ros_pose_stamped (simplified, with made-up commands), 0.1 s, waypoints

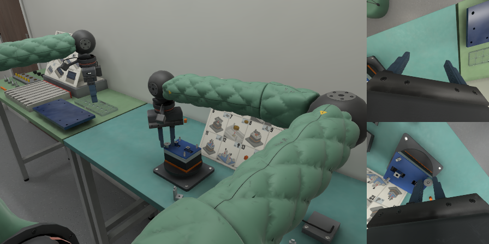R 716 85 970, 0 0 -100, -61 79 0, 24. L 785 459 1063, 0 0 -100, 71 71 0, 88. Camera 6 -389 1487, 77 44 -46, 47 -88 -5
right_pose: {position: {x: 0.7164, y: 0.0854, z: 0.9701}, orientation: {x: -0.324, y: 0.946, z: 0.001, w: 0.000}}
right_gripper: {position: 0.0244}
left_pose: {position: {x: 0.7847, y: 0.4592, z: 1.0633}, orientation: {x: 0.382, y: 0.924, z: -0.001, w: 0.000}}
left_gripper: {position: 0.0881}

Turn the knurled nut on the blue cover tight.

right_pose: {position: {x: 0.7161, y: 0.0856, z: 0.9700}, orientation: {x: -0.417, y: 0.909, z: -0.002, w: 0.002}}
right_gripper: {position: 0.0004}
left_pose: {position: {x: 0.7849, y: 0.4596, z: 1.0631}, orientation: {x: 0.388, y: 0.922, z: -0.001, w: 0.000}}
